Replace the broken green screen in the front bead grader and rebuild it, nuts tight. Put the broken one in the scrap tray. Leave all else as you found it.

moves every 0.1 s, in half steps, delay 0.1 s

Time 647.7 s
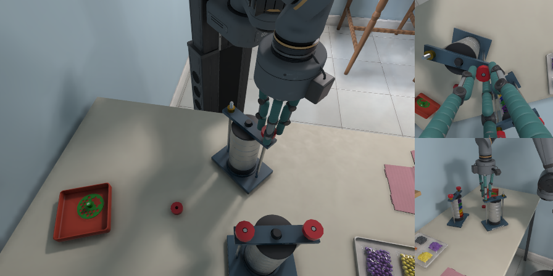C554 R533608333500600500599500487029e538509386

R501500502500610500500
R501500502500612500500
R501500502501612502500
R501500502501610502500
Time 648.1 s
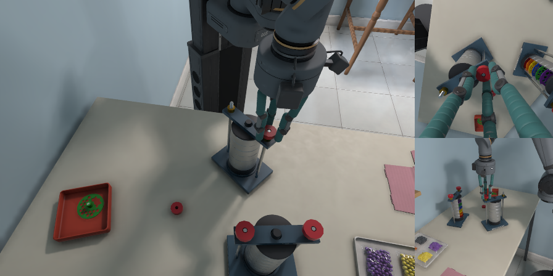C554 R533608333501600500557500418029e541509386

R501500502501610502500
R501500502501610502500
R501500502501612502500
R503500501501612502500
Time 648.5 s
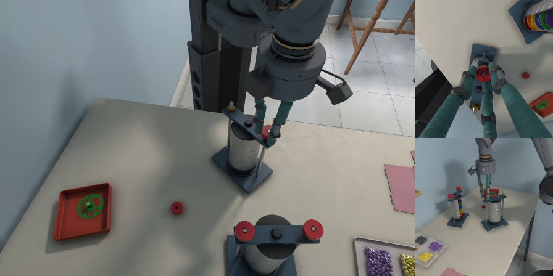C554 R533608333501600500488500401029e543510386

R503500501501610502500
R503500501501610502500
R503500501501610502500
R503500501501610502500
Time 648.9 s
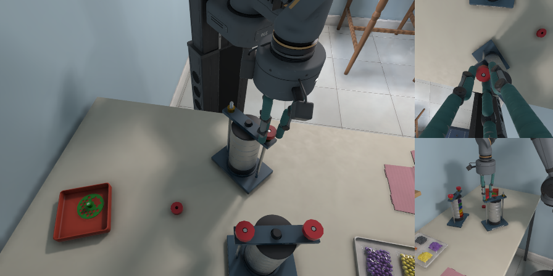C554 R533608333501600500413500451029e545511386

R503500501501610502500
R503500501501608502500
R503500501501594502500
R503500501501572502512
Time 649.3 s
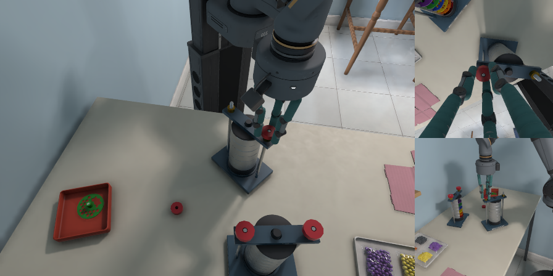C554 R533608333501600500404501526029e547512386

R502500499501542502500
hold
hold
hold
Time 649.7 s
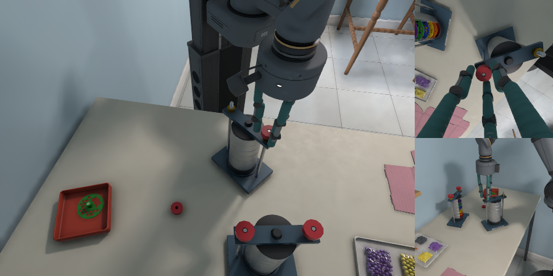C554 R533608333500600500410500544041e548513386

R500500500
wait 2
R500500500500472500500
R500500500500440500500
R500500500500414500500
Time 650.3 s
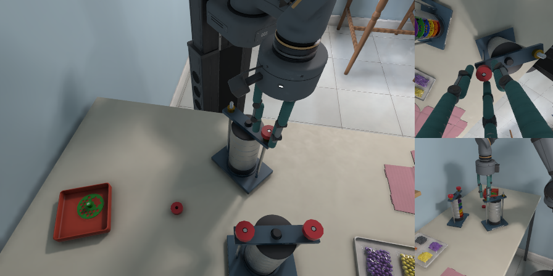C554 R533608333500600500405500530041e547512386

R500500500502398499500
R500500500502390499500
R500500500499390498500
R498500501499390498500
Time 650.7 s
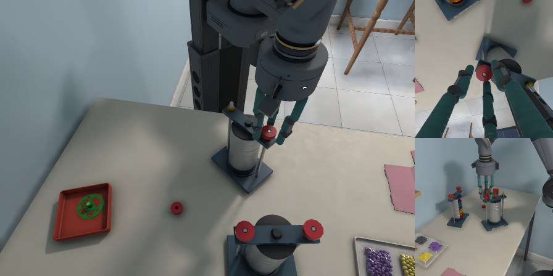C554 R533608333500600500416500447041e546511386

R498500501500390500500
R500500500500390500500
R500500500502390499500
R500500500502390499500
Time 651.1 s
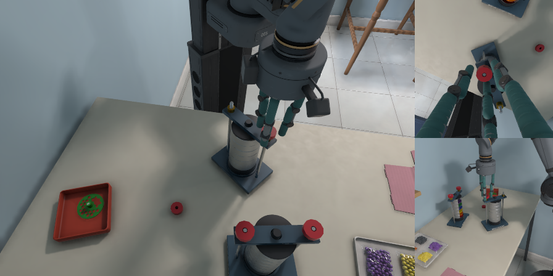C554 R533608333500600500482500402041e544510386

R500500500500388500500
R500500500500388500500
R500500500500390500500
R500500500502390499500
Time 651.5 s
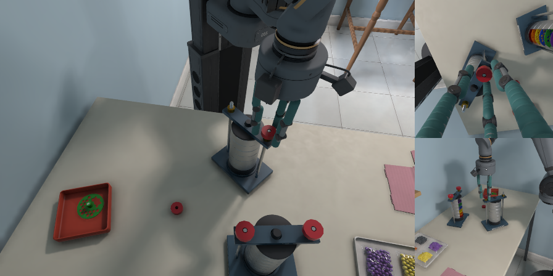C554 R533608333499600500553500415041e542509386

R500500500502390499500
R500500500501390497500
R500500500501390497500
R497500499500390500500
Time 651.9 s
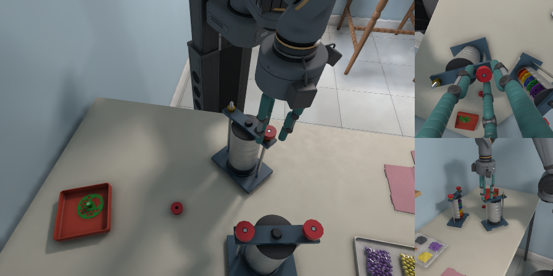C554 R533608333500600500598500482041e539509386

R499500498500390500500
R500500500500390500500
R501500502502390499500
R501500502502390499500
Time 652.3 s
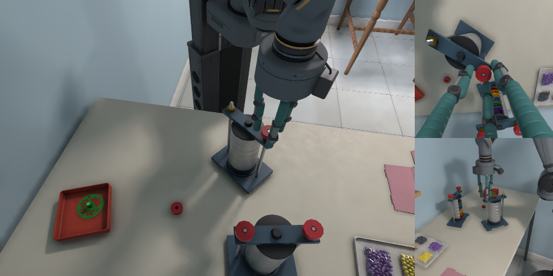C554 R533608333500600500579500561041e536508386

R500500500500390500500
R500500500500388500500
R500500500502390499500
R499500498502390499500
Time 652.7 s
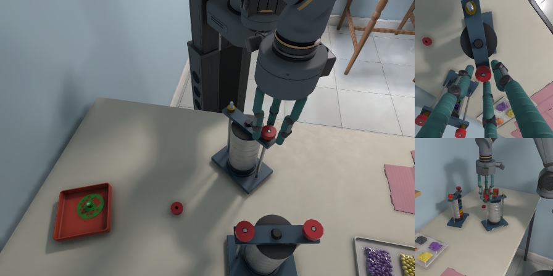C554 R533608333500600500508500600041e533508386

R499500498500390500500
R500500500500390500500
R501500502502392499500
R500500500502406499500
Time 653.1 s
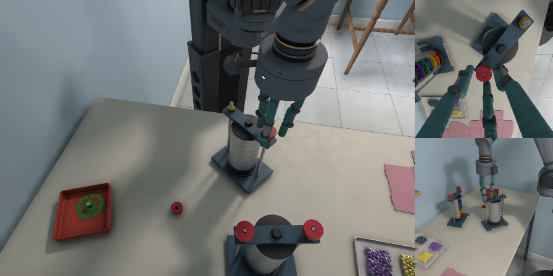C554 R533608333500600500432500573041e530508386

R500500500499428498500
R500500500499460498500
R500500500500486500500
hold
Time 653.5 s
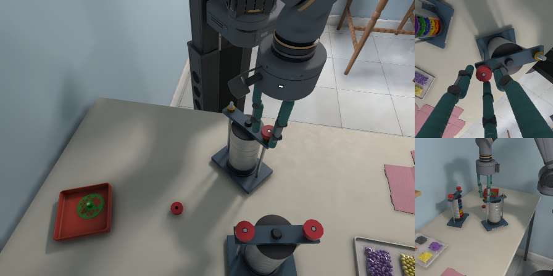C554 R533608333500600500407500537041e528508386

hold
hold
R498500501500502500479
hold
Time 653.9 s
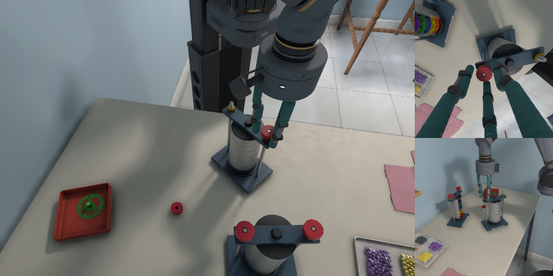C554 R533608333500600500407500536041e528508386

R500500500
hold
hold
hold
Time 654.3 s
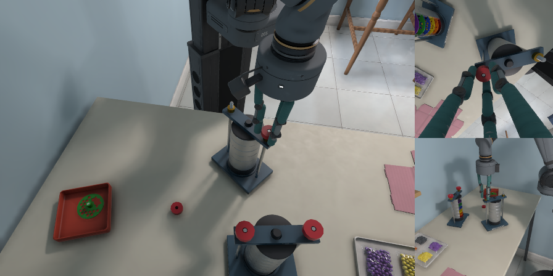C554 R533609333500600500407500537030e528508386

hold
hold
R502500499500504500500
R502500499500528500500
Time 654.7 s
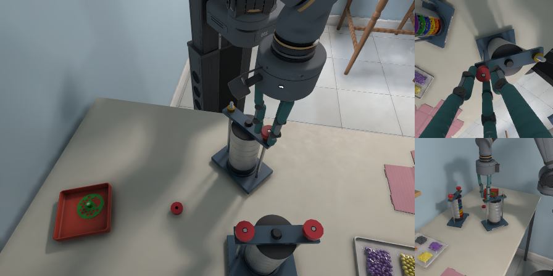C554 R533609333500600500407500537029e528508386

R502500499500558500500
R502500499500584500500
R502500499500602500500
R502500499500610500500
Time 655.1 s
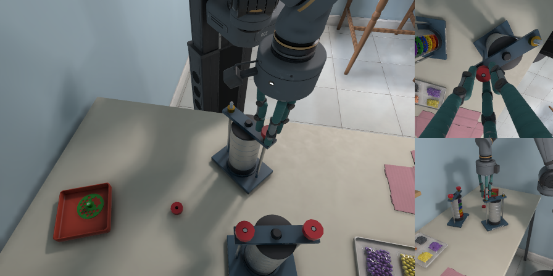C554 R533609333500600500443500582029e530508386

R502500499500612500500
R502500499498612501500
R502500499498610501500
R500500500500610500500
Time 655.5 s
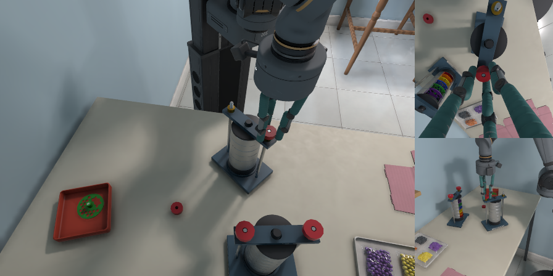C554 R533609333500600500513500599029e533508386

R500500500500612500500
R500500500498612501500
R500500500498610501500
R500500500500610500500
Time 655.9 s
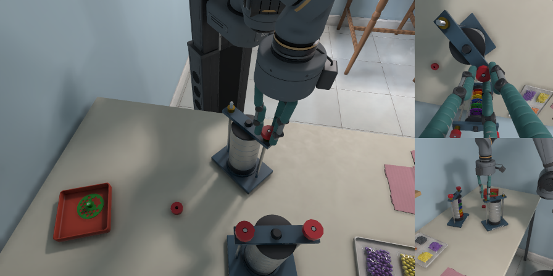C554 R533609333500600500582500557029e536508386

R500500500500612500500
R500500500498612501500
R501500502500610500500
R501500502501610502500
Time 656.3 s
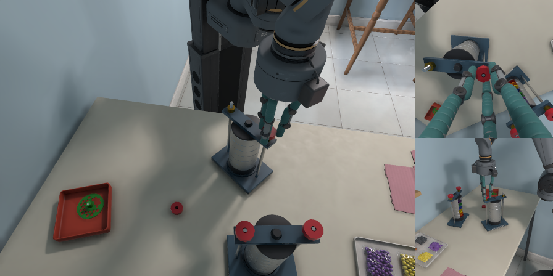C554 R533609333501600500594499467029e539509386

R501500502501610502500
R501500502501612502500
R501500502501612502500
R501500502501610502500
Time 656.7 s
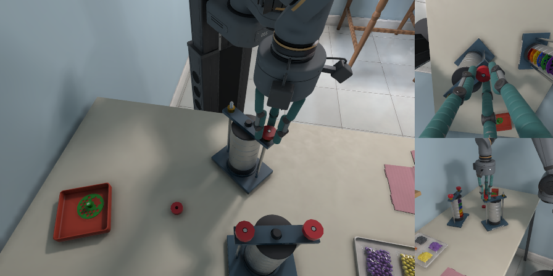C554 R533609333501600500548500412029e542509386

R501500502501610502500
R501500502501612502500
R501500502501610502500
R503500501501610502500
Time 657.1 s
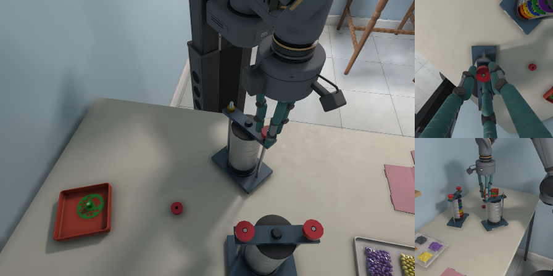C554 R533609333501600500458500409029e544510386

R503500501501610502500
R503500501501612502500
R503500501501612502500
R503500501501610502500
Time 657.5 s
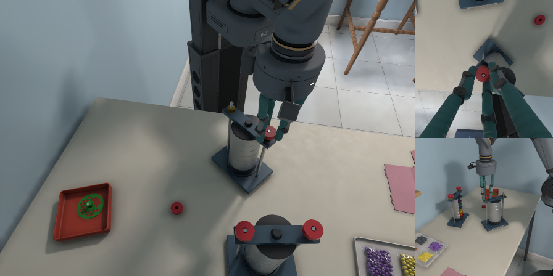C554 R533609333500600500405500470029e546512386

R503500501501608502500
R503500501500594500500
R503500501500572500512
R503500501500540500500
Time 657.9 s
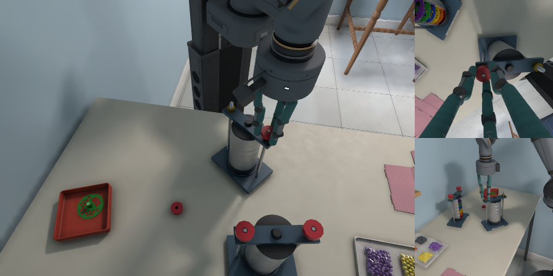C554 R533609333500600500406500533029e547513386

R502500499500514500500
hold
hold
R500500500
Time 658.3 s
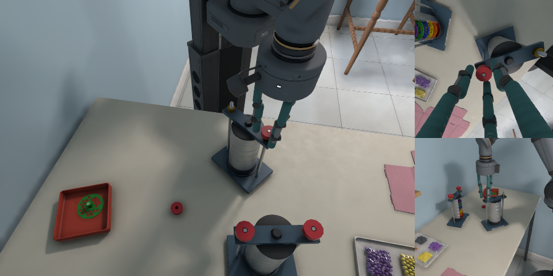C554 R533609333500600500410500544041e547513386

hold
hold
hold
R500500500501474502500
R500500500501444502500
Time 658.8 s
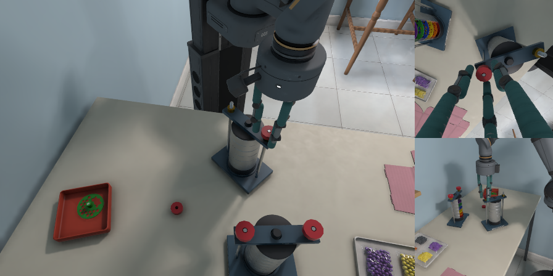C554 R533609333500600500407500537041e548513386

R500500500502420499500
R500500500502404499500
R500500500500398500500
R500500500500396500500
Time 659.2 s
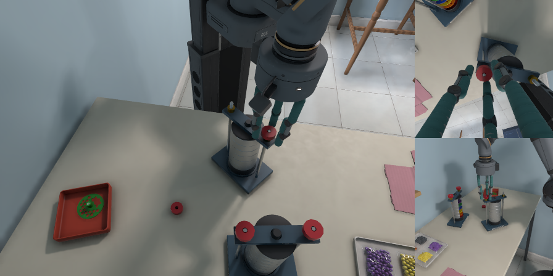C554 R533609333499600500404500471041e547512386

R500500500502394499500
R500500500502396499500
R500500500501396497500
R500500500501396497500
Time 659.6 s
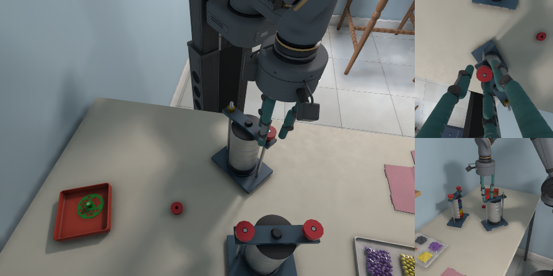C554 R533609333500600500454500411041e545511385

R498500501500396500500
R500500500500394500500
R500500500502396499500
R499498498501396497500
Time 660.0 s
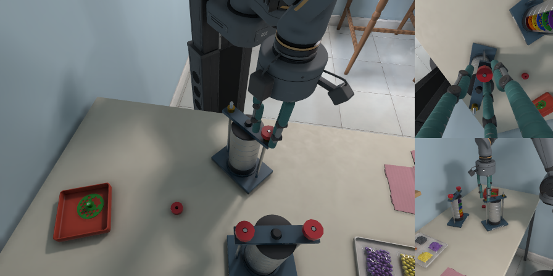C554 R533609333499600500540501408041e543510385

R500498500501396497500
R498500501500396500500
R500500500500396500500
R500500500502398499500
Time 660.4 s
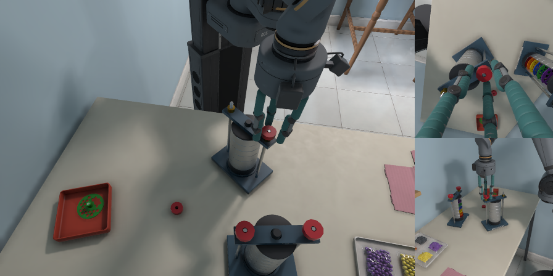C554 R533609333499600500593501463041e540509386

R500500500502414499500
R500500500499432498500
R500500500499462498500
hold
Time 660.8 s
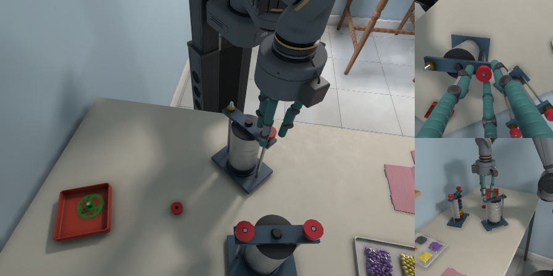C554 R533609333500600500600500504041e538508386

hold
R500500500500500500479
hold
hold
hold
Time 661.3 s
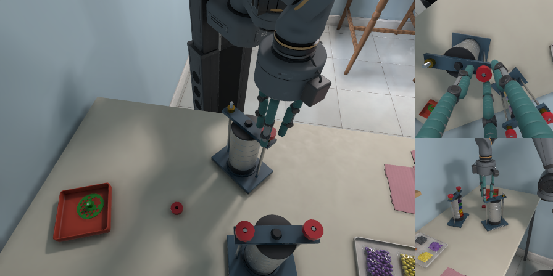C554 R533609333500600500600500504041e538508386

hold
hold
hold
hold
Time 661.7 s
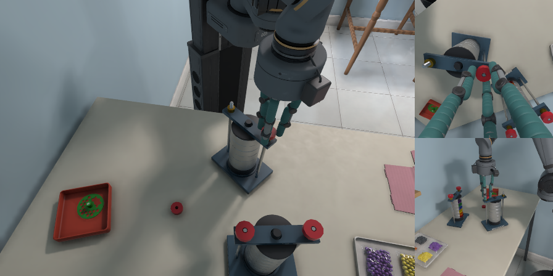C554 R533609333500600500600500504030e538508386

hold
hold
R503500501500506500500
R503500501500536500500
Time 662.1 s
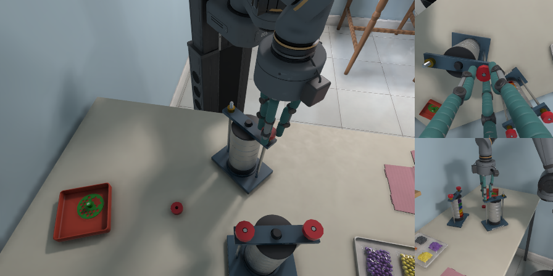C554 R533609333500600500600500503029e538508386

R503500501500570500500
R503500501500594500500
R503500501500606500500
R503500501500610500500
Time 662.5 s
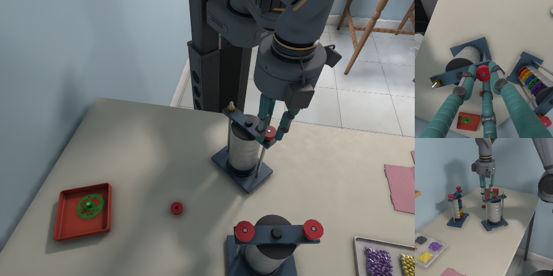C554 R533609333500600500581500442029e541509386

R503500501500612500500
R503500501500612500500
R502500499500610500500
R502500499498612501500
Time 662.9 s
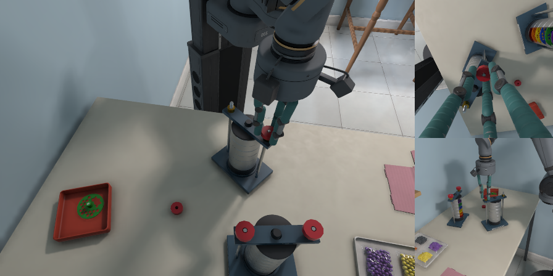C554 R533609333500600500512500401029e543510385

R502500499499612503500
R502500499501612502500
R502500499499612503500
R500500500499610503500
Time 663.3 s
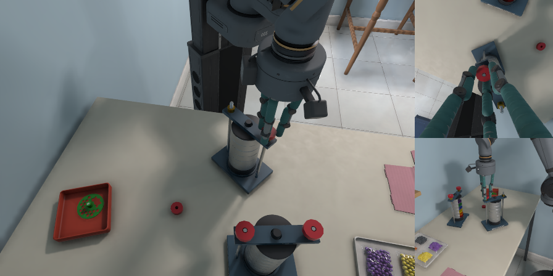C554 R533609333500600500434500425029e545511386

R500500500501610502500
R500500500501610502500
R500500500501608502500
R500500500501600502500
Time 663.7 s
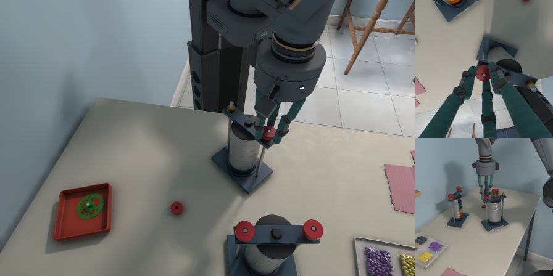C554 R533609333501600500400501497029e547512386

R501500502501586502512
R501500502501550502500
hold
hold
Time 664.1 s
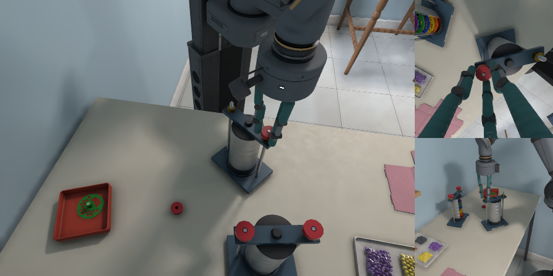C554 R533609333500600500407500537041e548513386

R499500498500500500500
hold
hold
hold
R500486500
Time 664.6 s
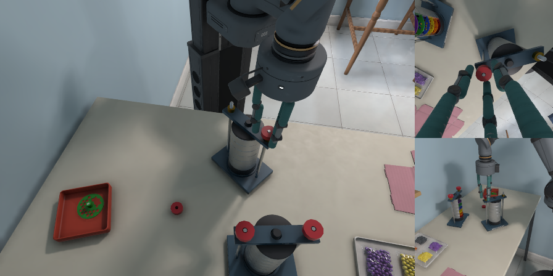C554 R533609333500600500407500538041e548513386

R500472500500498500500
R495462498500484500500
R485462495500470500500
R470476488500458500500
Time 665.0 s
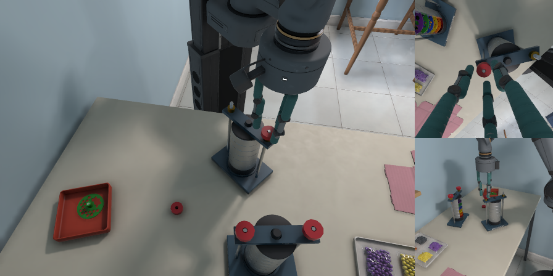C554 R532602333500600500405500530041e547511387

R454496482500448500500
R440520474502432499500
R431538471502418499500
R426550469500412500500
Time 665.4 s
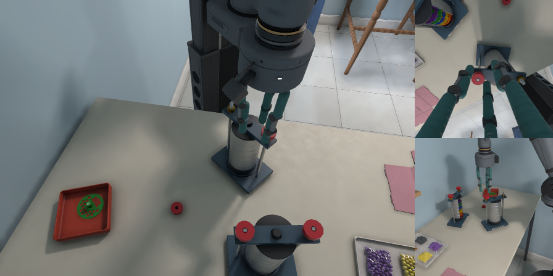C554 R520605328500600501403500477041e538514380

R426556471500408500500
R429558472499406498500
R431560471497406499500
R431562471497406499500
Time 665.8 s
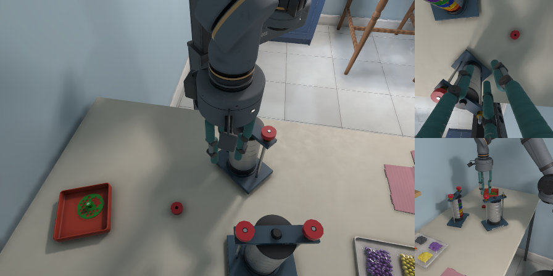C554 R506616322500600501433501426041e525520371

R433564471498406501503
R433566471498406501500
R435568472497406499500
R439570475497408499500
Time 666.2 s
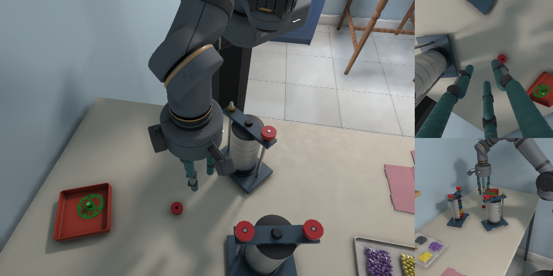C554 R491630316500600501498501400044e512530362

R444572477498410501500
R460570481498418501500
R476566488498430501500
R489548494498454501500
